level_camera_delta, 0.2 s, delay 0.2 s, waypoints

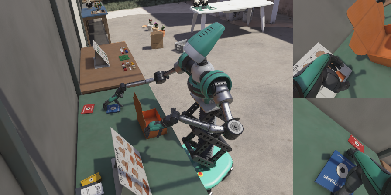R -387 1111 1650, -2 100 0, -99 -2 -11, 96, tips 15 -34 109, 21 127 110, 4 127 111, -13 127 107, -29 120 89. L -39 959 1095, -21 97 7, 95 22 -23, 47, tips 15 -16 125, 21 -78 126, 4 -78 126, -13 -78 121, -28 -80 109. Base. Camera 1122, -4 53 85, 100 8 0

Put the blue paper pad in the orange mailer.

R503497500500502500500t501501501i500500500m500500500r500500500l499502497 L500500500500500500499t500500500i500499500m500500500 B500500500
